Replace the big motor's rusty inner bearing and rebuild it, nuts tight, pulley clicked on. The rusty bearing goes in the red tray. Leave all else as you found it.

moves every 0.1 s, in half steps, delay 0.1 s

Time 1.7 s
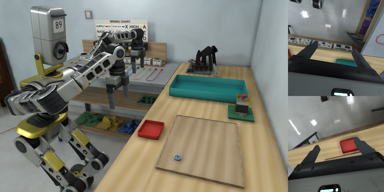C525 R470601453500600500539500592110e417578414 L487600563500600500539500592110e435560611

hold
R500496500 L500496500
R500486500e500486500 L500484500e500484500
R500470500e500470500 L500470500e500468500
R500458500e500458500 L500458500e500458500
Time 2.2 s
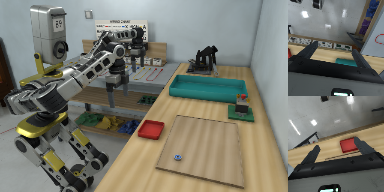C525 R470599453500600500539500592110e417576414 L487598563500600500539500592110e435559611

R500448500e499452502 L500450500e499454497
R500450500e501452503 L500450500e499454497
R500454500e499456502 L500454500e501456498
R500458500e500458500 L500458500e500460500
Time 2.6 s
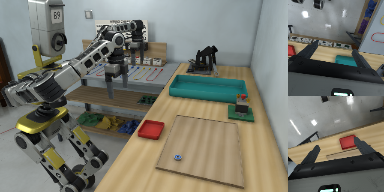C525 R470587453500600500539500592110e417564415 L487586563500600500539500592110e435547610

R500460500e500460500 L500460500e500460500
R500462500e500462500 L500462500e500462500
R500464500e500464500 L500464500e500462500
R500462500e500462500 L500464500e500462500
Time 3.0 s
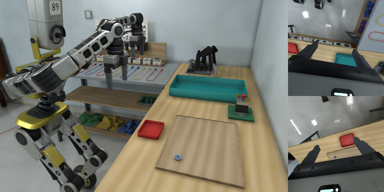C525 R470579453500600500539500592110e417558415 L487579563500600500539500592110e435540610

R500462500e500462500 L500462500e500462500
R500466500e501464498 L500464500e501464503
R500476500e500468496 L500476500e502468505
L500490500
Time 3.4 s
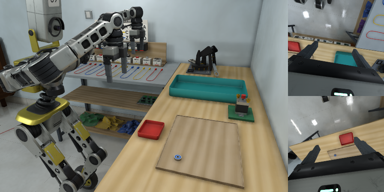C525 R470572453500600500539500592110e417549415 L487571563500600500539500592110e435532610

R500498500
hold
hold
hold
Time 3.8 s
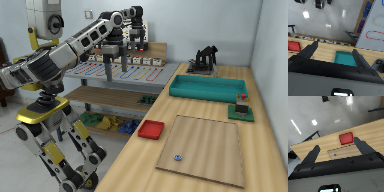C525 R470571453500600500539500592110e417547414 L487570563500600500539500592110e435530611

R500500500
B506500497
B515500492
B526500487
B536499482
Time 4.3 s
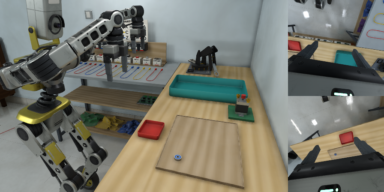C525 R471571451500600500540500592110e419547413 L490570561500600500540500592110e439530609

B546499477
B553499473
B559499469
L501500498 B563498467
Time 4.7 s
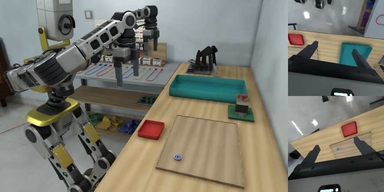C525 R487571433500600500547500588110e433547398 L514570542500600500547500588110e470530591

B566498466
R499500497 L501500498 B567498466
B566498466
B563498468
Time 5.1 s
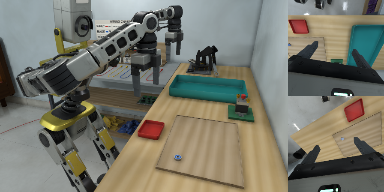C525 R502571412500600500555500584110e443547384 L539570518500600500555500584110e496530574

B558498470
B552498473
B545499477
B536499482
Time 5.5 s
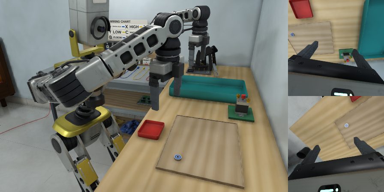C525 R516571386500600500563500578110e456547363 L564570488500600500563500578110e529530546

R501498503 L499500504 B526500487
B515500492
hold
hold
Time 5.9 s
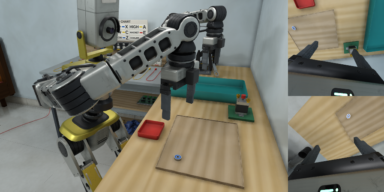C525 R521571378500600500566500575110e459547358 L572570477500600500566500576110e537530539

R493498495 L509506504500496500462 B500500500
R488500487e482492491 L526516506500492500500
R479502472e468486483 L549530511500490500500
R467500463e457484478 L565540520500488500500
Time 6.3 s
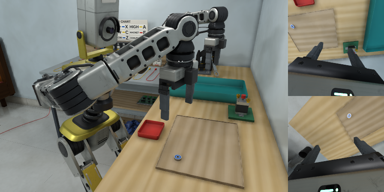C525 R520571376500600500566500575110e458547357 L575572478500600500563500577072e538531538

R460498456e445480476 L577548522500486500500
R454500447e438478477 L585552523500486500500
R448500441e434480478 L587554524501486498500
R445500439e429478483 L585554523501486498500
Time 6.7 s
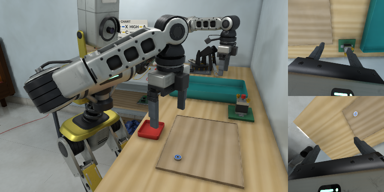C525 R512571367500600500566500575110e446543352 L591582483499600500555500583072e543534535

R445498439e430476487 L585554523501486498500
R445498437e435482491 L585556523499486497500
R447500440e444494490 L582556520499486497500
R451500446e451498493 L577556518501488498500
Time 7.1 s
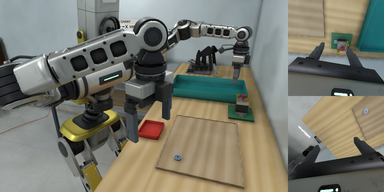C525 R498571351500600500566500575110e428538348 L612595489499600500545500589072e551539525

R457500452e458494496 L565550515501488498500
R464500460e467498497 L551542512499486497500
R475500471 L536532508499490497500
R484500481 L520524504500494500500
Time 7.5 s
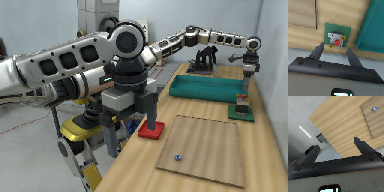C525 R490571342500600500566500576110e422538347 L623605492500600500537500593072e556544518

L508514501500496500500
hold
R500500500 L502500501
hold
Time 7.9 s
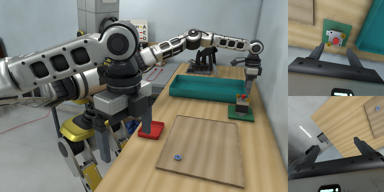C525 R488571340500600500566500575110e420538347 L626608493500600500534500594072e558546515

hold
hold
L496514499
L494532500
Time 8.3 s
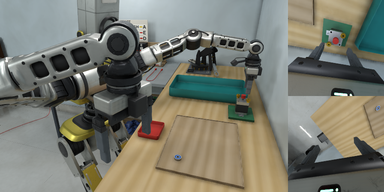C525 R488571340500600500566500575110e420538347 L626608493500600500534500594072e558547515

R500500500 L493558501
L491578501500498500500
L491580501
L491568501
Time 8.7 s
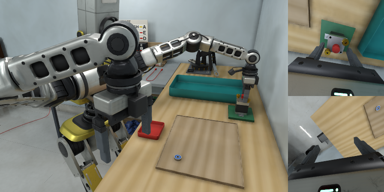C525 R488571340500600500566500575110e420539347 L624622493500600500533500594072e558550517

L496550500
L498534499
L500516500
L500506500
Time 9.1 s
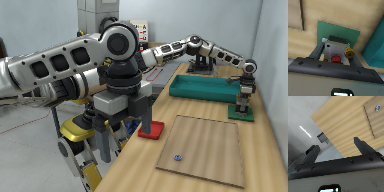C525 R488571340500600500566500575110e420538347 L624632493500600500533500594072e559554517

hold
hold
hold
L500498500500500500460
L500500500500500500460
